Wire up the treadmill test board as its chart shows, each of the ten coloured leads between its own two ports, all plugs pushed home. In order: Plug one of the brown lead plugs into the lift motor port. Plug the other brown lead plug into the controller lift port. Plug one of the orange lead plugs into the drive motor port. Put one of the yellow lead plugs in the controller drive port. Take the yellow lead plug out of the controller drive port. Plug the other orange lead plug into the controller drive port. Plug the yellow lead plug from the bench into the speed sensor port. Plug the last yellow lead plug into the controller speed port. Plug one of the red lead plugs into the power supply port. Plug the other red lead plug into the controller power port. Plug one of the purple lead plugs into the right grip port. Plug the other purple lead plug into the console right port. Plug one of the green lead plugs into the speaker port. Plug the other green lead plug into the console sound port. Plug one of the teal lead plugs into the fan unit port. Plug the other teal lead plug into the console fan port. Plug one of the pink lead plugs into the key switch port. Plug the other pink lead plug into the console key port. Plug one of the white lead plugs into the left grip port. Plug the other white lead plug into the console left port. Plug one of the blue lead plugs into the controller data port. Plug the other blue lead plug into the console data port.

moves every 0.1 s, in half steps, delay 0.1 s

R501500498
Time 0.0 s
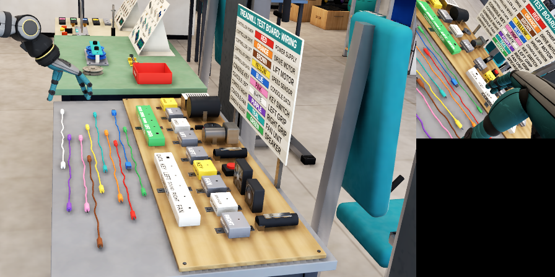C523 R415627602500600500591500542080t513490603i518589604m503590605e332570539

Rm500499500
Ri498500500m500484499
Ri496500500m500463488
Ri496500500m501453468
Ri497500500m502464463
Rm501484473
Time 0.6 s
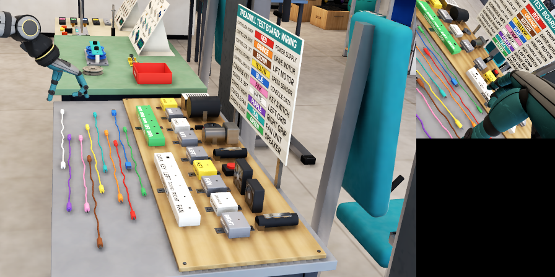C523 R415627602500600500591500542064t513490603i514589604m504545585e332570539

Rm501496488
Rm500499494
Rm500500496
R503494499m500500497
R503480499e502482501
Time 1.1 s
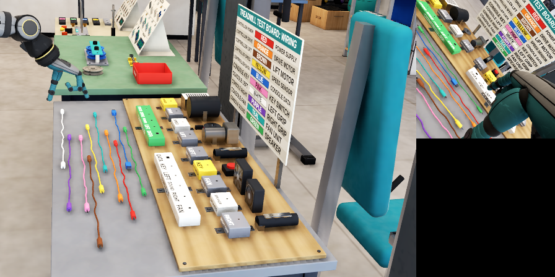C523 R415627602500600500591500542060t513489603i513589604m505537563e332570539

R502462501e500464500
R502444501e500448500
R500438500e500444500
R501436498e500444500
R501440498e500444500
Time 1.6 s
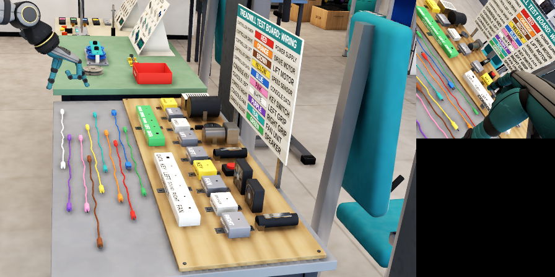C523 R415619602500600500591500542060t513489603i513589604m505537562e332564539

R503446499e500444500
R503456499e502444501
R503472499e502458501
hold
hold
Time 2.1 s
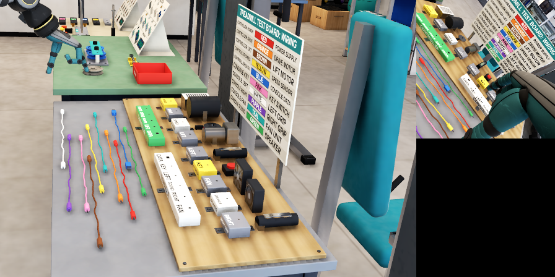C523 R415608602500600500591500542061t513489603i513589604m505537562e332552539

hold
hold
B502504499
B506512495
B511523491
B516533487
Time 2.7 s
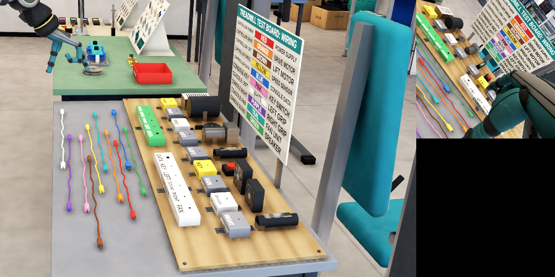C523 R415607603500600500591500541061t513489603i513589604m505537562e332551541

B520543484
B524550481
B527556479
B530560477
B531563476
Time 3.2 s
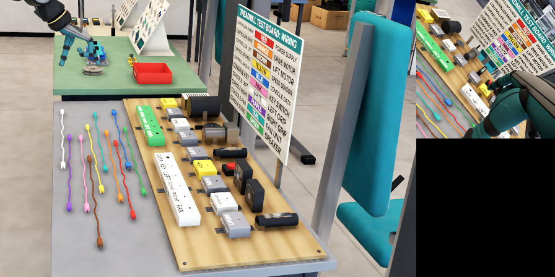C523 R420607623500600500593500536061t513489603i513589604m505537562e334551565

R502500501 B531563476
B530561477
B528558478
B525553480
B522546482
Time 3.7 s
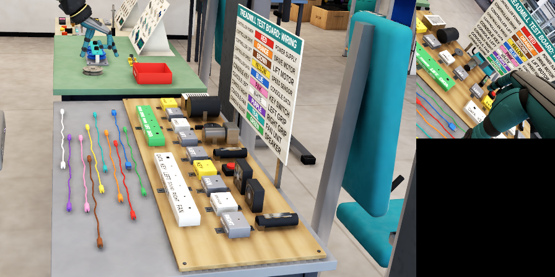C523 R429608649500600500596500528061t513489603i513589604m505537562e338551599

B518537486
B513527490
B508516494
hold
hold
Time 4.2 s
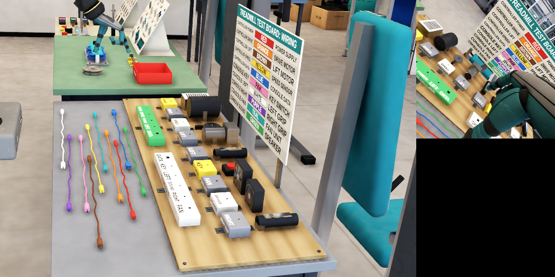C523 R435608664500600500597500523060t513489603i513589604m505537562e341551617

hold
hold
hold
hold
R514510492503500502500t500501500i500499500
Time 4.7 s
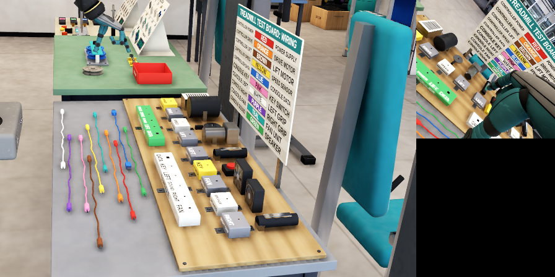C523 R435608664500600500597500523060t513489603i513589604m505537562e342551618

R532524487508500505500t500506501i500494501
R561546475516500512500t500509499i500489497
R584564463521500516500t500512494i500485489
R595584446524502518500t500513488i500487487
R591596434524502518500t500511488i500490490
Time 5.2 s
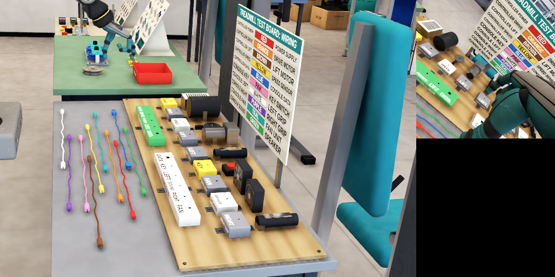C523 R442614661494600507597504524044t513499603i513575601m505537562e349552620

R565612423524502515500t500511492i500490496
R536624416524502510500t501511496i501490499
R499634415525502506500t501510499i501495500
R471638415527502503500t501509499i501495500
R442636423532502501500t500502500i500498499
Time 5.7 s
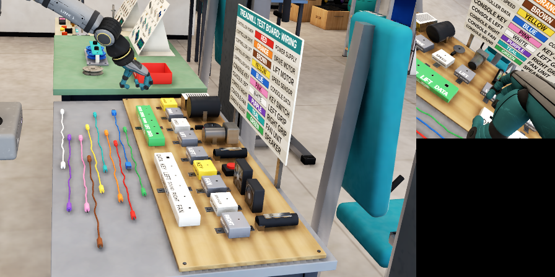C523 R454634648484596522597510524020t514515591i514561592m505537562e367556621

R419630433539502501500t500503498i501491496m500500498
R400620444547504501500t500497500i500498500m501500500
R388612456552504500500t500502500m500500501
R392604465550504499500t500504499i500497500m500500501
R404596473545502500500t501512496i502489495m500500498
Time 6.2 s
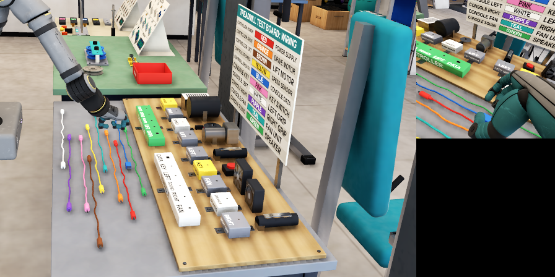C523 R437664634482585550597506525013t514520590i515555591m506536562e376561610

R428580479533500500500t500501500i500500501m499500500
R452562486521500501500i499505502m500500501
R475536491
R490518496
hold
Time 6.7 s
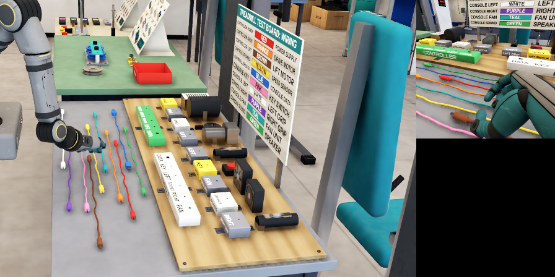C523 R423679630483571568597500524009t514524590i515555591m505536562e387573597

hold
hold
R499506509
R496516521
R492530540
R491540551
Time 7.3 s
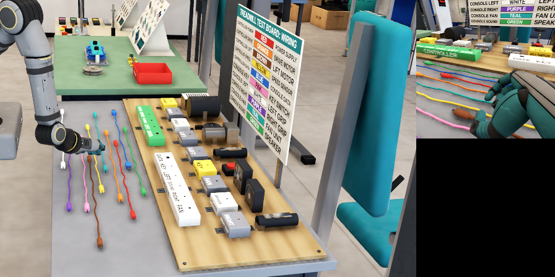C523 R422681631483571568597500524010t514523590i514556591m505536563e388574596

R490546553
R491546544
R494536532
R495526518t500502500i500498500
R499516509t501504500i501495500
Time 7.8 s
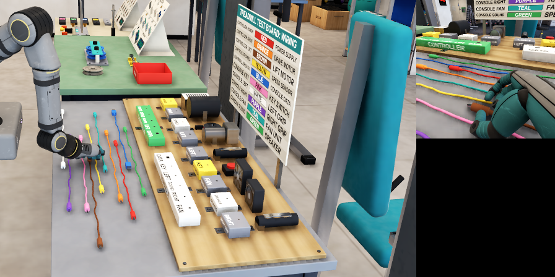C523 R420690640483571568597500524010t514523590i514556591m505536563e394581597

R501510503
Rt500503500i500495500
Ri500495500
R499504502t500502500i500501500
Rt500498500i500499500
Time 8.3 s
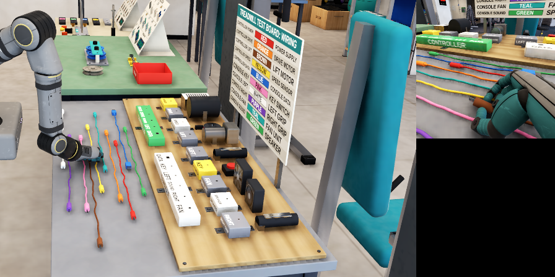C523 R420692641483571568597500524003t515527590i515550592m505536561e396583597

Rt501505497i502492496m500501500
Rt502514492i504484490m500500498
Rt502520488i504481486m500500497
Rt503520488i504481487
R500500500m500500497
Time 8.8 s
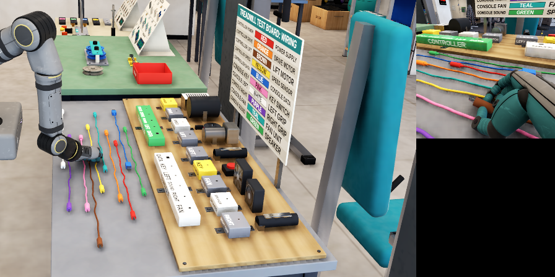C523 R420692642483571568597500524001t515528589i516548590m506537559e396583597

R500498500t503520488
R500490500t503521488i504481487m500500497
R500480500t503519489i504481488
R500464500t502516492i503484491m500500498
R500452500t501512494i502488493m500500498
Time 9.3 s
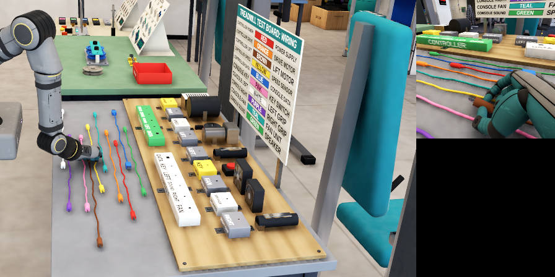C523 R420691642483571568597500524001t515529590i516548591m506537555e395582597

R500452500t501510495i502490494
R500462500m500501499
R503476499m500501499
hold
hold
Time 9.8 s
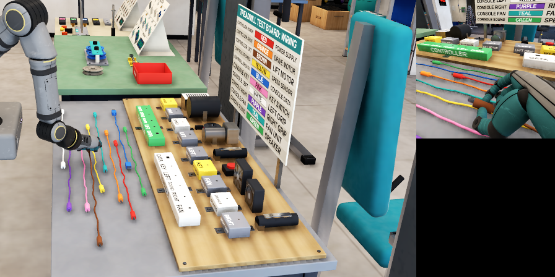C523 R420682642483571568597500524002t514528590i516547592m506537553e390574599

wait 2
R500500500
R502498501
R506484506
R516466512497496501500
R529436525493490500500
R543410537488486500500
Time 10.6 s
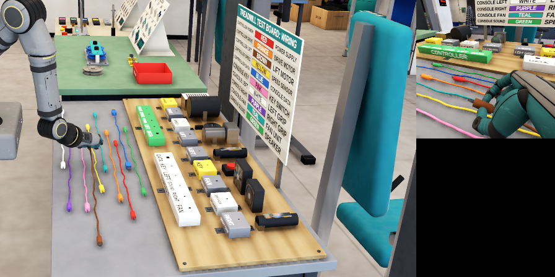C523 R421680642483571568597500524002t514528590i516547592m506538552e388572600

R557388552483482497500
R567380566479478496500t503513494i502488493
R569386586478474493500t503515492i503486491
R567398604476474490500t503517490i503484489
R552416625475474484500t502514493i503488493
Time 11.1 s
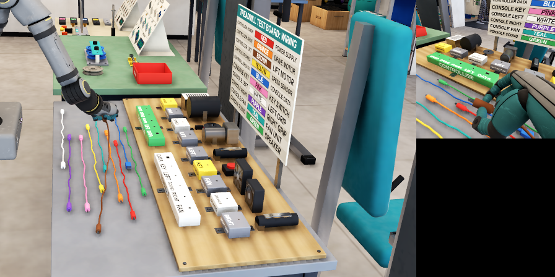C523 R432659653475579556593502537002t515528590i515547592m506538552e375559612

R534430637471474479500t502511495i502490495
R513444641466472472500
R505454631463472465500t502512494i503489493
R516466598458472457500t501511495i502490494
R538476559453472451500t502513493i503488492
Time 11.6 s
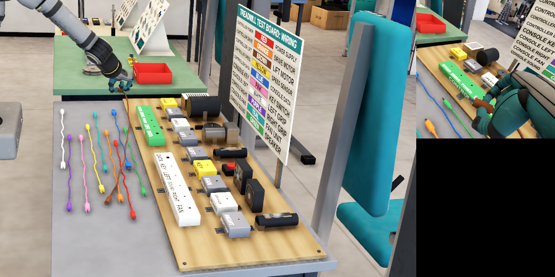C523 R438646677478591535585500553002t515528590i515547592m506538552e370557623

R574488518450472445500t501513494i502488493
R601498490446474443500t502513493i503488492
R623508473446476440500t502515492i503486491
R633512468444476439500t503517490i503484489
R636514468445478437500t503519489i504483488
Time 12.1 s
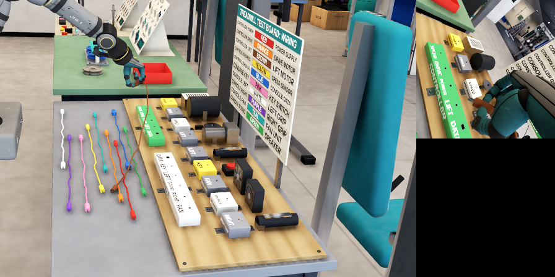C523 R454643684514599496569493572002t515528590i515547592m506538552e372559632

R636516468443478436500t503521487i505481486
R634520466445478437500t503522486i505480485
R633526468447478441500
R626546468455482451500
R617568472465486462500
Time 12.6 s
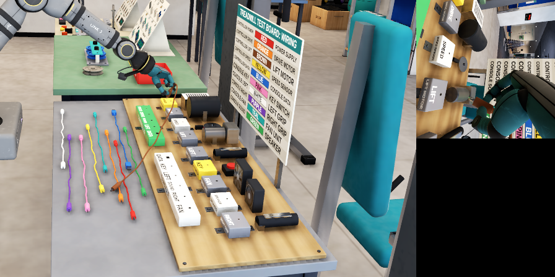C523 R484646678557575468554495584001t515529590i515547592m506538552e381571646

R595596477478492475500
R571616485
R542620493
R521610501499500497500
R504582512
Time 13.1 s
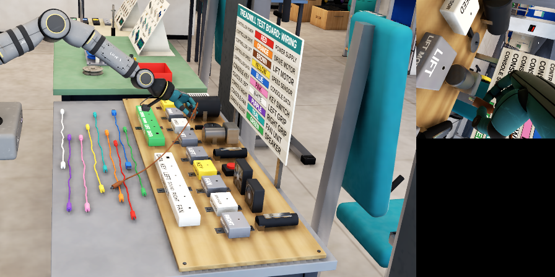C523 R502661675572558462547500588001t515529590i515547592m506538552e394593653

R493556522
R488528530t502518490i504483488
R485512531t501514493i503486492m500501499
R487502528t500510495i502490494
R490498520
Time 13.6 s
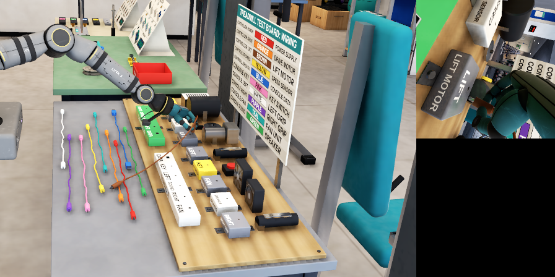C523 R503675680572558461547500588001t515529590i515547592m506538552e394603658

hold
hold
hold
hold
Rt502511495m500499501
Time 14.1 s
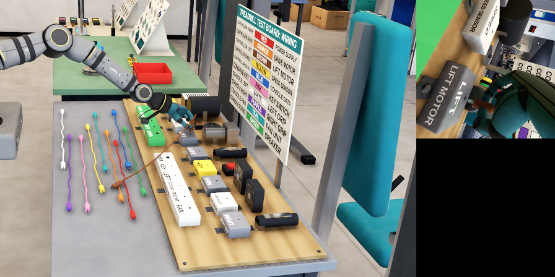C523 R501675683572558461547500588002t514528590i517547592m506539552e392604660

hold
R500498496
hold
hold
hold
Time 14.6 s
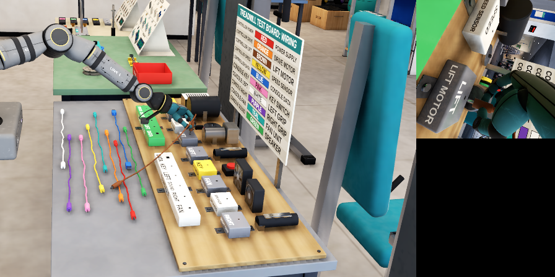C523 R501675682572558461547500588002t514528591i517547592m506538552e393603660

hold
R500504500502500501500
R501506503503500502500
R499510502505500503500
R497510501t503511495
R494508498
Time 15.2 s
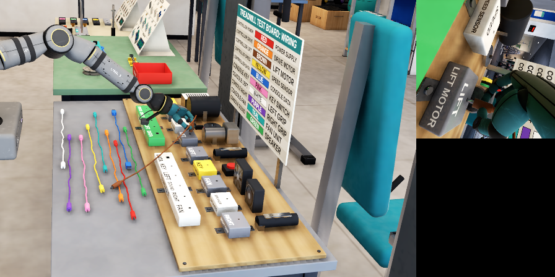C523 R501676683571559462548499588002t514528591i517547592m506538552e393604660

R492506497
Rt503512494i500489493
R495504497500500500500t504514492i501487491
Rt504516491i501485490
Rt504518489i502483488
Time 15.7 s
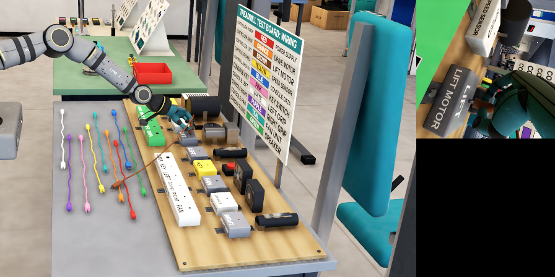C523 R500677683571559463547498588002t514528590i517547592m506538552e393603660

Rt504520488i504482487
Rt504522486i504480485
hold
Ri505480485
R498508499
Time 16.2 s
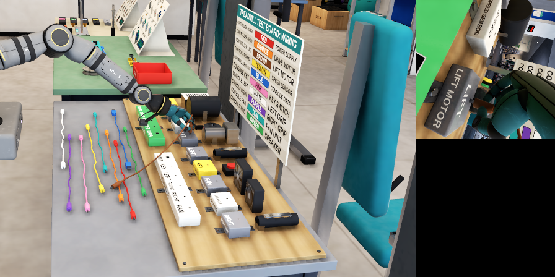C523 R500677682572559463547498588001t515528590i516547592m506538552e393603660

R496514500
R496522500
R496526500
hold
hold
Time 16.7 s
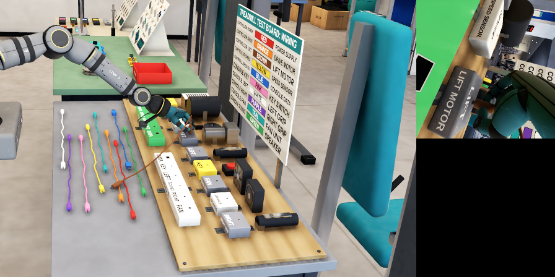C523 R500678683572559463547497588001t513529590i515548592m506538552e393605660

R498512496
R499500497
hold
hold
hold
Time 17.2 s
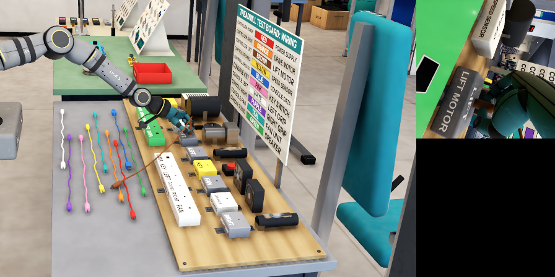C523 R500679683572559463547498588001t514529590i515547592m506538552e393605660

hold
R498498499t504517490i504484489
R498496499t501506497i501494497
Rt500499500i500501500
R498496499t500499500
R492492502t500498500i500501500
R485482505t500498499i500502499
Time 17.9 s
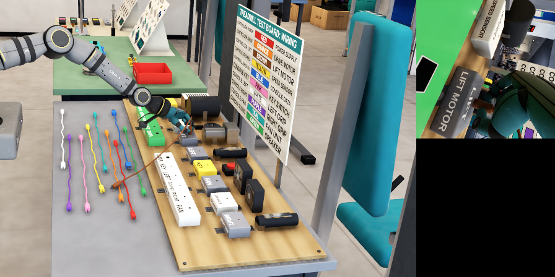C523 R500678683571559463547498588004t514527591i515549593m506538552e393604660

R478456509t499495500i499506499m500500502
R471428508t500495500i499507499m500499505
R463398503t500497500m500498506
R453378492m500499506
R431374482m500500505
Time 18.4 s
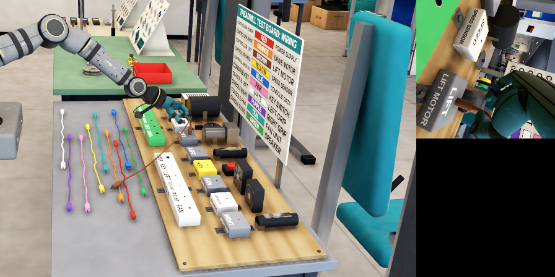C523 R495668684572559463547498588012t514522590i514556591m506536557e388595661

R415384477
R416408476
R433434479m500500501
R460464484
hold
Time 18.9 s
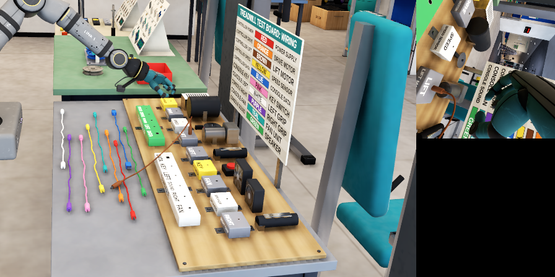C523 R480646681572559463547498588012t514522590i514557591m506536562e373573657

R495496497
R501498498
hold
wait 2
B501500500
B509503500
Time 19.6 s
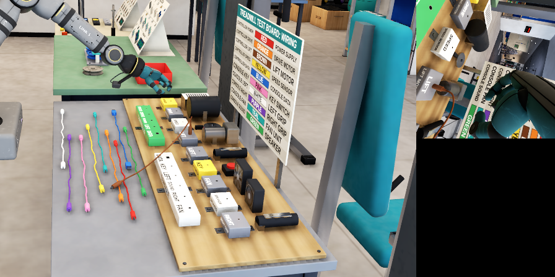C523 R478644680571559463547498588012t514522590i514557591m506536562e371571656

B523508501
B538513502
B545515502
B543514502
B532511501
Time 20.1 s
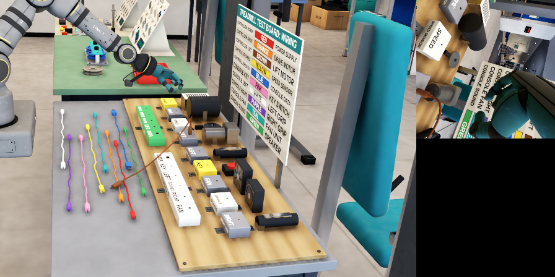C523 R490645688572559463547498588012t514522590i514557591m506536562e383571664

B517506501
hold
hold
hold
hold
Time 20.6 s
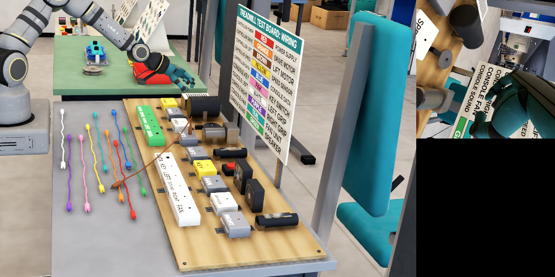C523 R497644693572559463547498588012t514522590i514557591m506536562e390571669

hold
hold
R495500485497496508500t500501500i500499500
R489500472495492516500t500502499i500498499
R480500452492486528500t500501500i500499500
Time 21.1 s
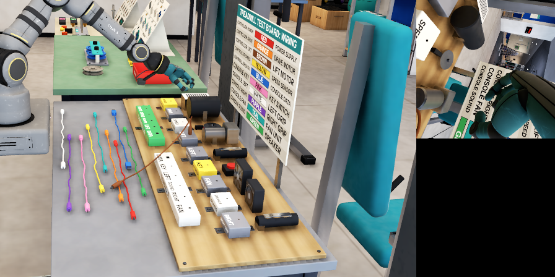C523 R497645693571560463546499589012t514522590i514557591m506536562e390571668

R473500441489482536500t500503499i500498499
R469496433487478544500t500500501i500501501
R469490426485478547500i500500501e532472359
R467486420484476551500e523486380
R463486416484476559500
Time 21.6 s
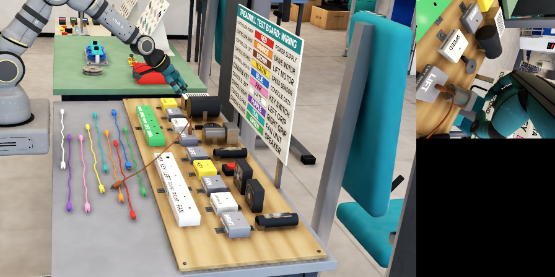C523 R490645679557574465532519593010t514523591i514556592m506536562e397563646

R455492406483474568500
R449494393481474575500
R444498379480474580500
R440500370484472582500
R436506361487472581500
